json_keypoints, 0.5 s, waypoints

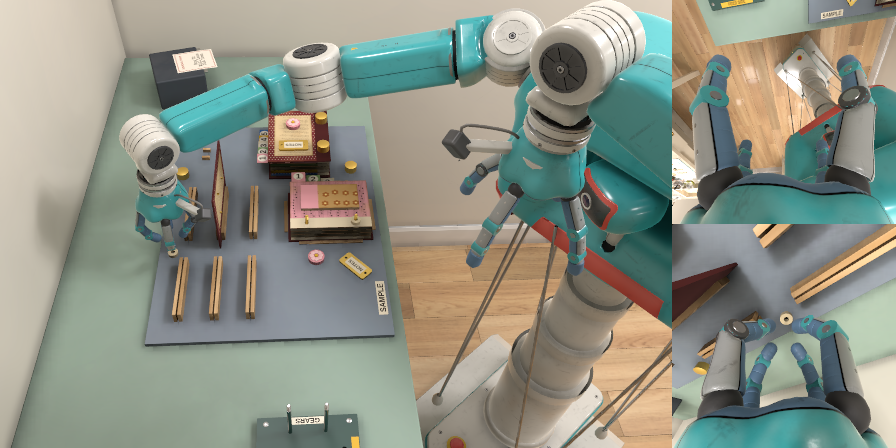R 551 -543 62, 2 -4 -100, 91 -42 3, 29, tips 0 -21 123, 21 0 123, 0 21 123, -21 0 123. L 352 -36 396, 0 0 -100, 0 -100 0, 126, tips 0 73 123, 73 0 123, 0 -73 123, -73 0 123. Base. Camera 797 151 883, -45 -48 -75, -76 65 3
{"right": {"points": [548.8, -537.9, 182.3, 528.6, -532.7, 61.6, 572.7, -553.2, 63.2], "thumb": [0.0, -21.3, 123.3], "index": [20.6, 0.0, 123.3], "middle": [0.0, 20.8, 123.1], "ring": [-20.7, 0.0, 123.3]}, "left": {"points": [352.5, -35.6, 516.4, 352.2, -108.7, 396.5, 352.2, 37.4, 396.4], "thumb": [0.0, 72.7, 123.1], "index": [72.8, 0.0, 123.1], "middle": [0.0, -72.8, 123.1], "ring": [-72.8, 0.0, 123.1]}, "base": [0.0, 0.0, 0.000]}

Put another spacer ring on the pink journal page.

{"right": {"points": [551.1, -540.9, 192.3, 529.9, -525.1, 72.7, 569.3, -554.8, 72.0], "thumb": [0.0, -20.9, 123.1], "index": [20.7, 0.0, 123.2], "middle": [0.0, 21.0, 123.0], "ring": [-20.8, 0.0, 123.3]}, "left": {"points": [352.4, -35.5, 516.4, 352.2, -108.7, 396.5, 352.1, 37.4, 396.3]}}
